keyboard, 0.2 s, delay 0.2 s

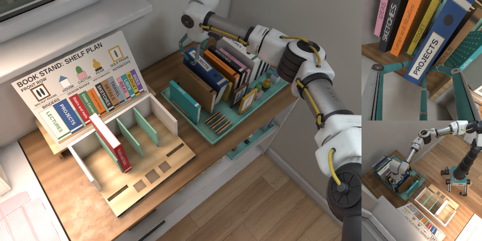R 48 826 812, -10 99 13, -76 1 -65, 35, tips 0 -38 199, 10 14 196, -9 13 195. Base. Camera 1007, 0 85 52, 100 0 0

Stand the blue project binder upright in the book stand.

> a2 r42 w1 i2 j2 x14 thumb 0 1 -1 index -2 0 0
